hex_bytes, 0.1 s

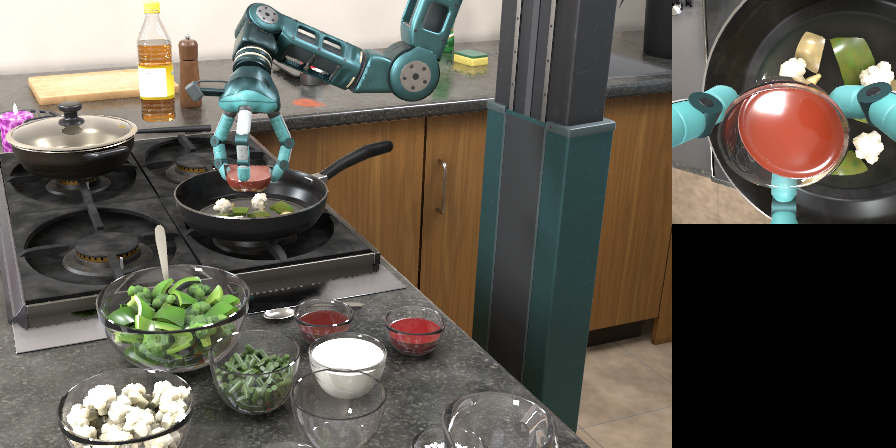R -132 456 1366, -2 95 -31, 7 31 95, 65, tips 0 -41 152, 35 20 152, -36 20 152. Base. Camera 582, 0 37 93, 100 -1 0

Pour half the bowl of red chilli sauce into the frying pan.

800800800800800800A91800800800800800800800800800800800800
